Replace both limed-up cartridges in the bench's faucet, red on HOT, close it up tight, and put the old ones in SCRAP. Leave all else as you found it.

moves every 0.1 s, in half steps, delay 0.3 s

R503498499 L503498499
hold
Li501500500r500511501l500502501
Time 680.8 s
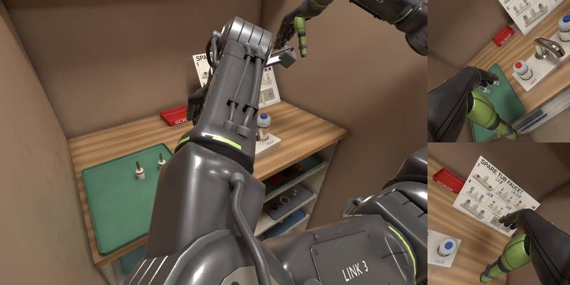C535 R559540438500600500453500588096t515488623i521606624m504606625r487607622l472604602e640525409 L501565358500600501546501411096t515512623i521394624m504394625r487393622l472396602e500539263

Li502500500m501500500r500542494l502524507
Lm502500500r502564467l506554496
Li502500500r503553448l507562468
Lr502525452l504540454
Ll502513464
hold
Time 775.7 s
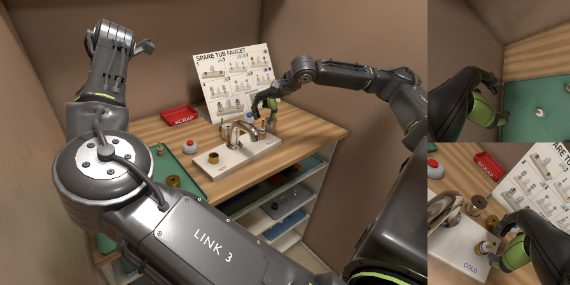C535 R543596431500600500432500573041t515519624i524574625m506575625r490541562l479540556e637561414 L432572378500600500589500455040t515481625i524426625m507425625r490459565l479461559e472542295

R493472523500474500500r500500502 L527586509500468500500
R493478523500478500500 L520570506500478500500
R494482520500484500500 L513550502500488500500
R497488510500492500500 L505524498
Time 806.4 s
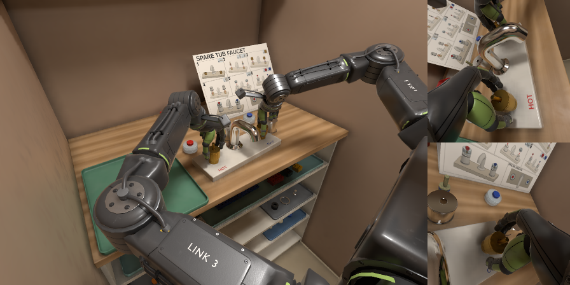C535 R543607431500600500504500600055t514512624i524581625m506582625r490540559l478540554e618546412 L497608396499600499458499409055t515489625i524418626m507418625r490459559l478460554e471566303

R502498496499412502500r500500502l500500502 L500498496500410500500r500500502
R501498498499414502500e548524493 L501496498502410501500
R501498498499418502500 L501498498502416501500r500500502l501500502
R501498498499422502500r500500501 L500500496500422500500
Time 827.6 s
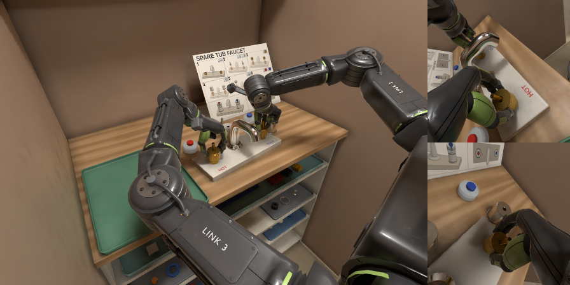C535 R543609431499600500563500578035t511522624i524570625m507572626r490543556l478541551e603547412 L497610397501600501412501453034t521480624i523428626m506432625r490457556l478458551e479571314

Lt492475493i499515496
Rt507517496i498492498m499492497 Lt494485497i500509498m501506498
R501494498500500500500t501503500i500499500m500498500 L501494494502500501500t499497500i500502500m500501500
Rt500498500i500502500m500502500 Lt501502500i500498500m500498500
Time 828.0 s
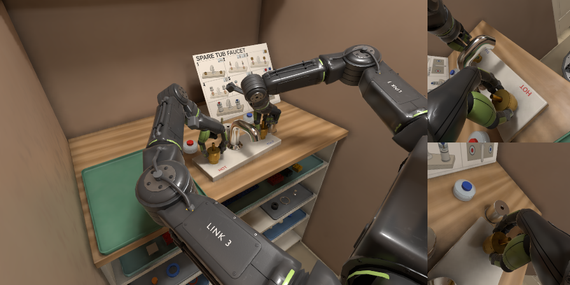C535 R543609431500600500566500575035t512522624i525570625m507572626r490543556l478541551e601545411 L497610397501600500410500457034t520480624i523429626m505432625r490457556l478458551e481571317

Rt500497500i500504500m500504500 L500494496500502500500t501503500i499496500m500496500
R500488496500504500500t501493500i500508500m500508500r500499501l500499501 L500488496t500507499i499492499m500491499r500501501l500501501
R499474497t503484500i499517500m500515500r500500503l501498503 L500474496t497517499i500483499m500480499r500500503l500500503
R494456499500500500500t503487500i499513500m500512500r500499504l501498505e497476489 L497452496t496513500i501486500m500484500r500502506l500501504
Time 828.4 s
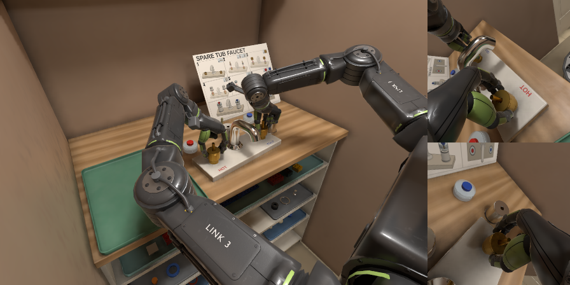C535 R543608431500600500566500575039t511519624i525572625m507573626r490543556l478541551e601545411 L497609397500600500410500457038t520482625i523427626m505430626r490457556l478458551e481571316

R481436502500496500500t503493500r501497505e486456479 L494426495499496502500t496507500i501492500m501490500r500501503l501503504e509454505
R463438506500490500500r500498506e468462475 L479418489499488502500r500502506l501502505e500450496
R435464514500486500500t501501500l500500502e444488478 L445436481500478500500r500501505l500500503e488464480
R414492519500484500500r500501503e425512480 L419460474500472500500t499499500l500499503
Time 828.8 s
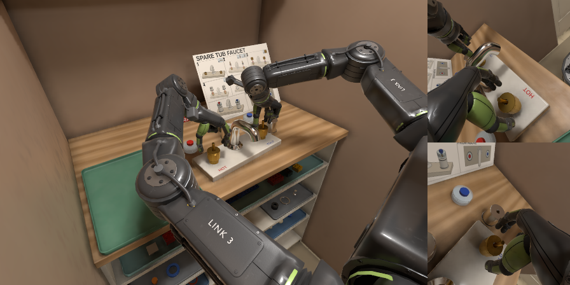C535 R542602432500600500566500575067t514505624i524587625m507587626r490542560l479539555e601542410 L497601397500600500410500457069t517496624i523412626m506412625r490458560l478459554e482568317

R408504523502482501500r500500502l500500502e419522479 L408476473500470500500l500500502
R413514521502482501500e421530478 L409482472500470500500
R428534517502486501500l500500502e429538480 L410484470500472500500
R449546512502490501500e448544487 L419484474500476500500
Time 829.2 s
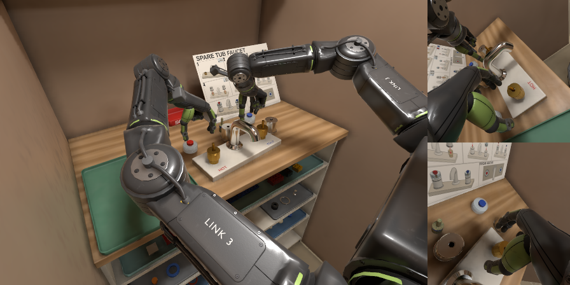C535 R527595435500600499558500581067t515506624i524588625m507588626r490541565l478539557e590538405 L483589393500600500419500442068t516495624i524412626m506411625r490460565l478460558e479559313

R477546506l501500501e474540498 L440488481500486500500l501500500
R495536502 L463490488500492500500
R503516499 L488494494
hold
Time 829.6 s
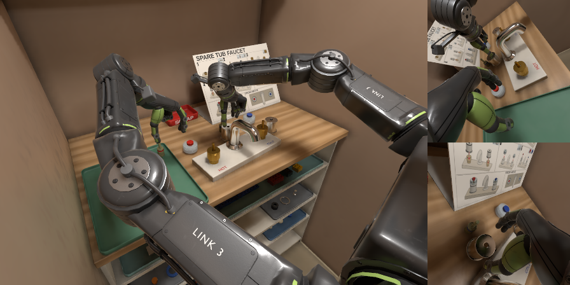C535 R512603439501600500550500587067t515506624i524588625m507588626r490540566l478539559e576546400 L464586387501600500431500427068t515495624i524412626m506411625r490460566l478461559e475557307

hold
hold
hold
hold
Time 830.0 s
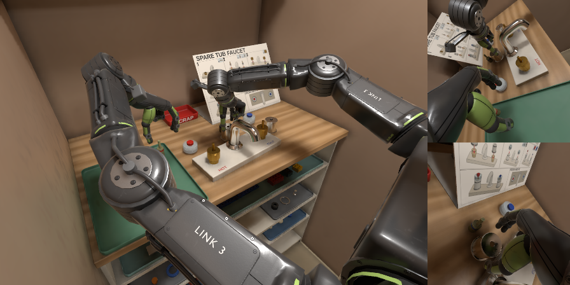C535 R512607439500600500550500587067t515506624i524588625m507588626r490540566l479539559e575549401 L461585386501600500433500426068t515495624i524412626m506411625r490460566l479461559e475556307

L505498498
R505498498
hold
R503496499
hold
R501498498
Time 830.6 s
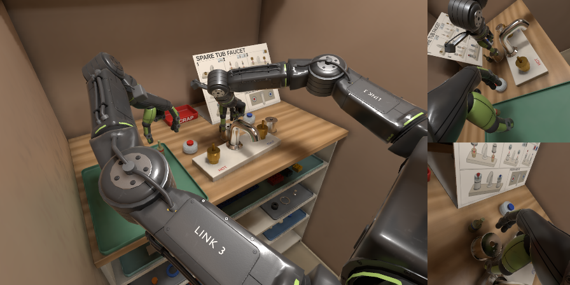C535 R513607439500600500550500587067t515506624i524588625m507588626r490540566l479539559e575549401 L461585386501600500433500426068t515495624i524412626m506411625r490460566l479461559e475556307

R498512499
R496528500
R497534501
R500528500
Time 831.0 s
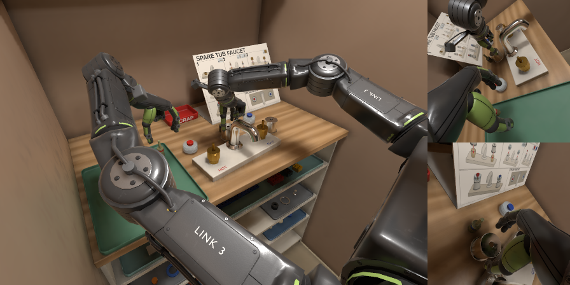C535 R513607439500600500550500587067t515506624i524588625m507588626r490540566l479539559e575549401 L461585386501600500433500426068t515495624i524412626m506411625r490460566l479461559e475556307

R501516498 L504498497
hold
hold
hold
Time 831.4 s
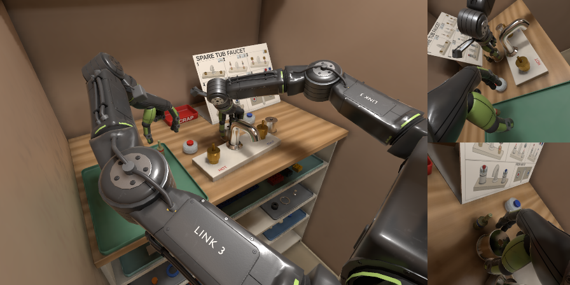C535 R512614440500600500550500586067t515506624i524588625m507588626r490540566l479539559e574553401 L461585386501600500433500426068t515495624i524412626m506411625r490460566l479461559e475556307

hold
Rt500510500i500490500m499490499
Rt500512500i500487500m499488499
Rt500512500i500488500m500488500
Rt500510500i500489500m500489500
Rt500501500i500499500m501500500
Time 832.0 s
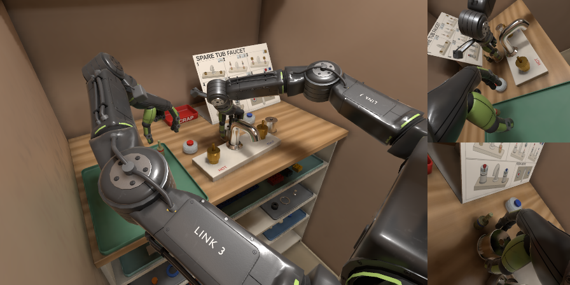C535 R512614440500600500550500586058t515510624i524583625m506583625r490540566l479539559e574553401 L461585386501600500433500426068t515495624i524412626m506411625r490460566l479461559e475556307

Rt501509498i499497499m500498498r500500498l500500498
Rt501518497i499494499m500495498r500500497
Rt501520497i499492499m499493498l501500497
R503492499t501520496i499488498m499489497r500500497
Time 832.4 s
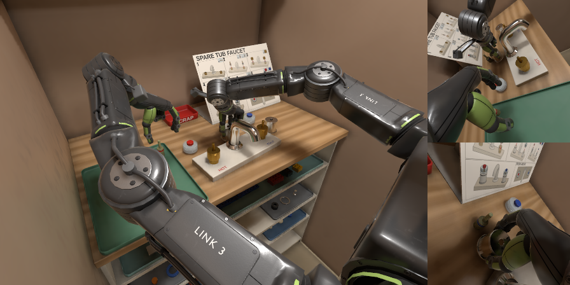C535 R512614440500600500550500586047t515514625i524576626m507576626r490540566l479539559e574553401 L461585386501600500433500426068t515495624i524412626m506411625r490460566l479461559e475556307

R503476499r500500497l501501498
R503452499i499487498m500488497l500500498
R501424498500498500500t502520496i499488498m500489498r500500497l500500498
R500408496500492500500e505456487
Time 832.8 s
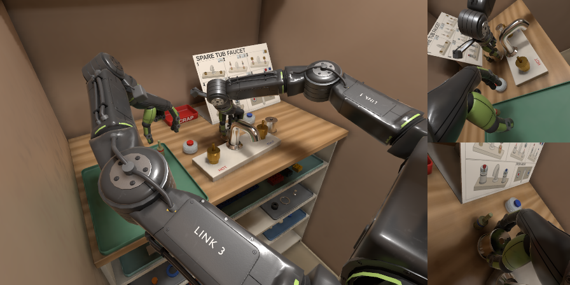C535 R512613440500600500550500587044t515517624i524576625m506577625r490540562l479539556e574553401 L461585386501600500433500426068t515495624i524412626m506411625r490460566l479461559e475556307

R499400493500480500500t502521496r500501497l500501498e514450489
R496406482500466500500e525452495
R489418461500456500500e531454496
R479436435499448502500r500501498l500501498e529460497
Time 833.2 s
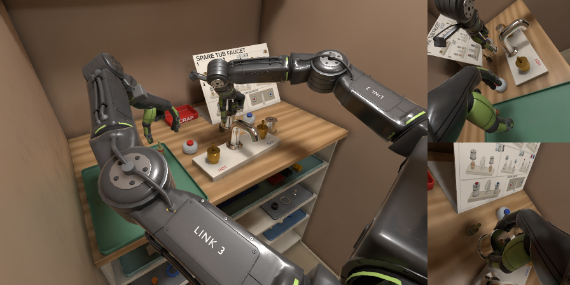C535 R511597439500600500546500589044t515516624i524575625m506576625r490540559l479540554e575546400 L461585386501600500433500426068t515495624i524412626m506411625r490460566l479461559e475556307

R473462417499444502500e526470498
R470484409500442500500
R469498406500442500500r499501499
R469504408497446501500
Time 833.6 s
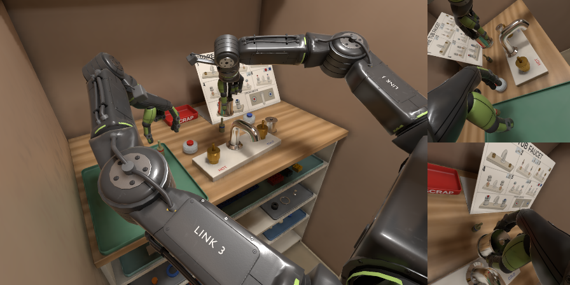C535 R508581429500600500512500599044t515516624i524575625m506576625r490541557l478541552e582535399 L461585386501600500433500426068t515495624i524412626m506411625r490460566l479461559e475556307

R469508408497452501500
R471508416500462500500e487496491
R481506436500474500500e485496490
R490502459499486502500e489500495
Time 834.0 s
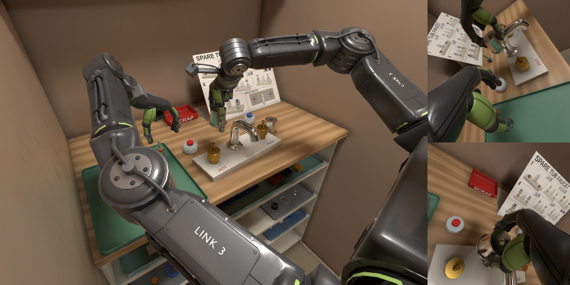C535 R501581408500600500470500595044t515516624i524575625m506576625r490542556l478541551e585533399 L461585386501600500433500426068t515495624i524412626m506411625r490460566l479461559e475556307

R496500482e495502497
hold
R502498501498500499500
hold
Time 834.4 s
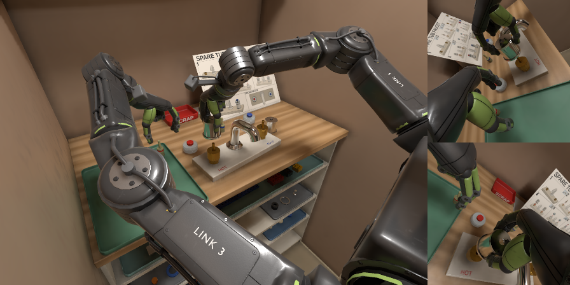C535 R497583396500600500454499589044t515516624i524575625m506576625r490542556l478541551e583532398 L461585386501600500433500426068t515495624i524412626m506411625r490460566l479461559e475556307

R503498499500500500500 L504498497
hold
hold
R507504495
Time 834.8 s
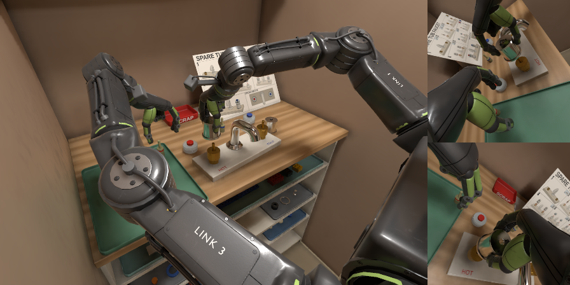C535 R497583396500600500454500589044t515516624i524575625m506576625r490542556l478541551e583532397 L461585386501600500433500426068t515495624i524412626m506411625r490460566l479461559e475556307

R510512489
R508526493
R504540497
R503546499
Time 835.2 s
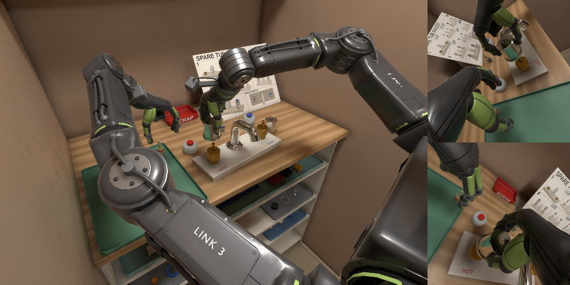C535 R497584396500600500454500589044t515516624i524575625m506576625r490542556l478541551e583532398 L461585386501600500433500426068t515495624i524412626m506411625r490460566l479461559e475556307

R501546498
R504544497
R504544497e491516504
R503544499e492514503
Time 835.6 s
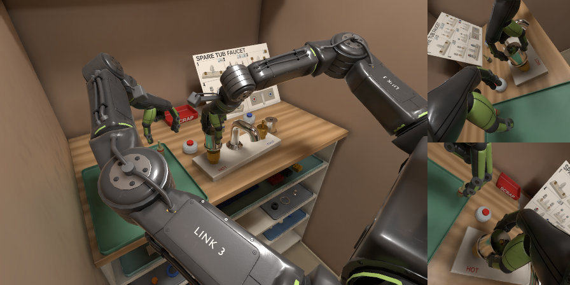C535 R498593395500600500454500589044t515516624i524575625m506576625r490542556l478541551e582536399 L461586386501600500433500426068t515495624i524412626m506411625r490460566l479461559e475556307

R501544498
R501536498
R503524499
R504510497
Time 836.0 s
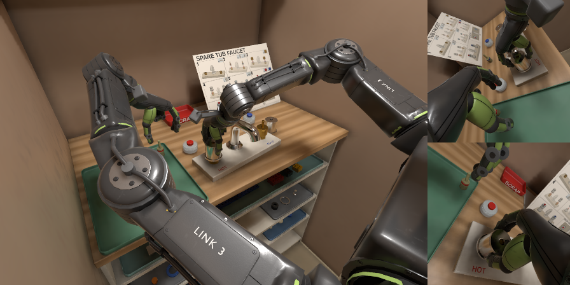C535 R498604395500600500454500589044t515516624i524575625m506576625r490542556l478541551e581540401 L461586386501600500433500426068t515495624i524412626m506411625r490460566l479461559e475556307

hold
hold
R503498499500500500500
hold
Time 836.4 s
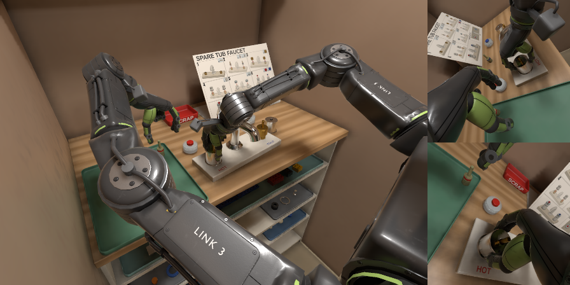C535 R498608395500600500454500589044t515516624i524575625m506575625r490542556l478541551e580542401 L461585386501600500433500426068t515495624i524412626m506411625r490460566l479461559e475556307

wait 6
Rt502520496i498490498r500501500
R503500499500498500500t501510499i499495499m500495499
R501502498t500499500i500501500m500501500r500499500
Rt500498500i501502500m500502500r500499500
R503498499t500496500i500504500m500504500
R503480499500502500500t500490500i500512500m500511500r500499502l500499501
R503456499t500490500m500511500r500499504l500499503
R508432506500502500500t500494500i500507500m500507500r500499507l501497504
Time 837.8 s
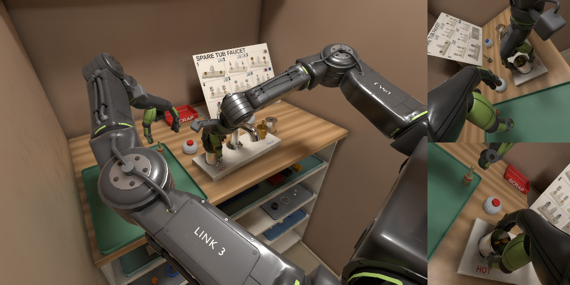C535 R498608395500600500453500588048t515515624i524577625m506577625r490542556l478541551e580543402 L461585386501600500433500426068t515495624i524412626m506411625r490460566l479461559e475556307

R519416516l501499505
R536422534500504500500t500501500r500500504e545468505
R553436550500506500500r500501503l500500503e559474512
R562448559500506500500r500500502e567486518
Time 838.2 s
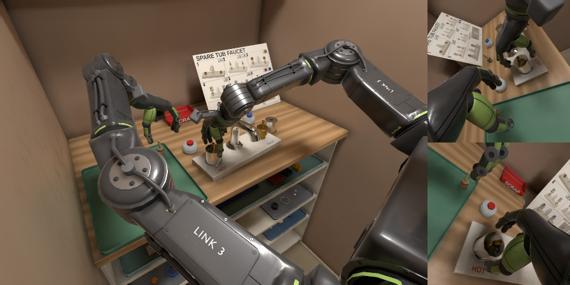C535 R499600396500600500454500589068t515505624i524588625m506588625r490540560l478540554e582539401 L461586386501600500433500426068t515495624i524412626m506411625r490460566l479461559e475556307

R565456562500506500500r500500502l500500502e569494519
R568472564500506500500e569502519
R570486565500506500500e569508519
R571498568501508498500l501500501
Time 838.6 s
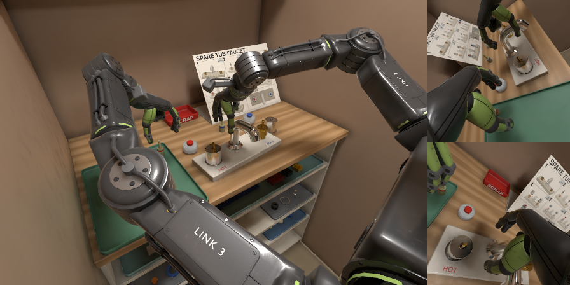C535 R509586406500600500458500591067t515506624i524588625m506588625r490541565l478539558e595534404 L461585386501600500433500426068t515495624i524412626m506411625r490460566l479461559e475556307

R571508568501508498500
R570518565500508500500
R570524565500506500500e562528511
R568528564500506500500e557526507
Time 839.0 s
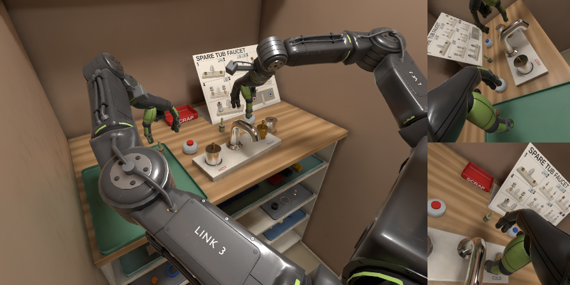C535 R524582421500600500462500593067t515506624i524588625m506588625r490540566l479539559e611535408 L461585386501600500433500426068t515495624i524412626m506411625r490460566l479461559e475556307

R568528564500508500500
R568530561501506498500
R566534560501506498500
R556546553
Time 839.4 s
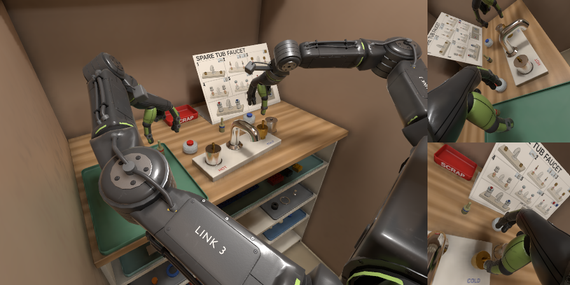C535 R539587436500600500467500594067t515506624i524588625m506588625r490540566l479539559e625541411 L461586386501600500433500426068t515495624i524412626m506411625r490460566l479461559e475556307

R544558541500504500500
R525554522e515520501
R507540504
R500520496
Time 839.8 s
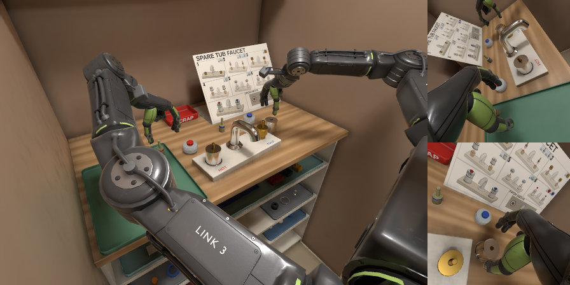C535 R553596450500600500471500596067t515506624i524588625m506588625r490540566l479539559e636549411 L461585386500600500433500426068t515495624i524412626m506411625r490460566l479461559e475556307

hold
hold
hold
hold
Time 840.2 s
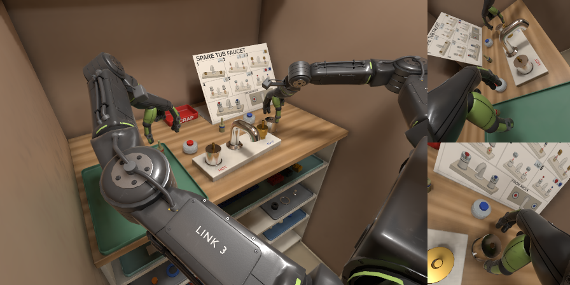C535 R556606453500600500472500596067t515506624i524588625m506588625r490540566l479539559e639553411 L461585386501600500433500426068t515495624i524412626m506411625r490460566l479461559e475556307

hold
R497496496
hold
R499496497
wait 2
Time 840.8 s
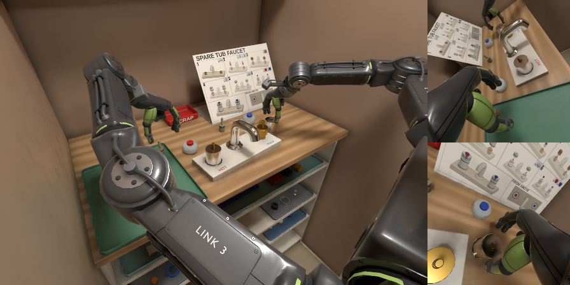C535 R556606453500600500472500596067t515506624i524588625m506588625r490540566l479539559e639553411 L461585386500600500433500426068t515495624i524412626m506411625r490460566l479461559e475556307

R502516496
R504534497
R504538497
R501530498
R499514497
hold
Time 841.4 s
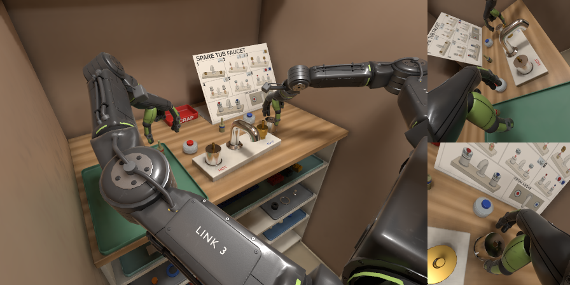C535 R556610453500600500472500596067t515506624i524588625m506588625r490540566l479539559e639554412 L461585386500600500433500426068t515495624i524412626m506411625r490460566l479461559e475556307

hold
hold
Rt500512500i500488500m500488500
hold
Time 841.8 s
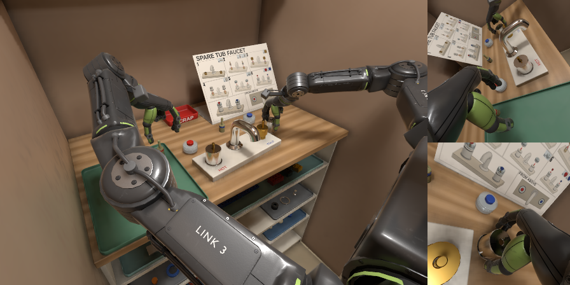C535 R556614453500600500472500596067t515506624i524588625m506588625r490540566l479539559e639556412 L461585386500600500433500426068t515495624i524412626m506411625r490460566l479461559e475556307

Rt500511500i500488500m500488500
hold
Rt500501500i499498500m500499500
Rt500509498i499496499m500496498r500500498l500500498
Rt501517497i499492499m500493498r500500497
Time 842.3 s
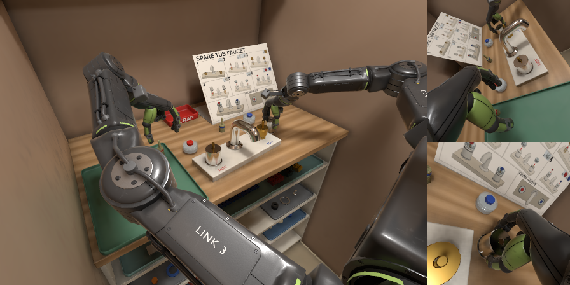C535 R556614453500600500472500596047t515515625i524577626m506577625r490540566l479539559e639556412 L461585386500600500433500426068t515495624i524412626m506411625r490460566l479461559e475556307

Rt501520496i499490498m500491497l501500497
R501488498t501521496i499488498m500489497r500500497l501500497
R501472498r500500497
R499446497l500500498
R499422497r500500497l500500498e498474495
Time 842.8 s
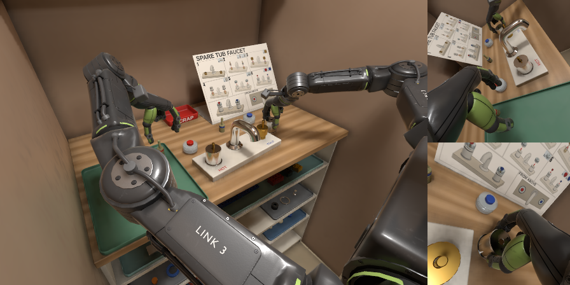C535 R556614453500600500472500596044t515517624i524576625m506576625r490540563l479539557e639556412 L461585386500600500433500426068t515495624i524412626m506411625r490460566l479461559e475556307

R498406495500492500500e502468492
R496406491500478500500t502521496m500490498r500501497l500501498e507472490
R489422478500470500500
R476446459500468500500
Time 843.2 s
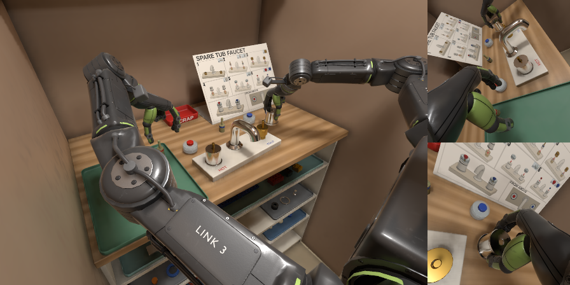C535 R556601453500600500472500596044t515517624i524575625m506575625r490540560l479539554e639553411 L461585386500600500433500426068t515495624i524412626m506411625r490460566l479461559e475556307

R466470444500468500500r500501498l500501499
R462482438500466500500
R461494435500468500500
R460506433500470500500r499501499l500501499e486492502
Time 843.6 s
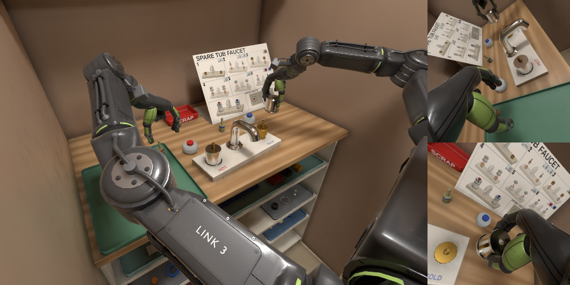C535 R553587447500600500451500587044t515516624i524575625m506575625r490541558l479540553e640548410 L461585386500600500433500426068t515495624i524412626m506411625r490460566l479461559e475556307

R467520445500476500500
R484530469
R497528489499496502500
R501512498
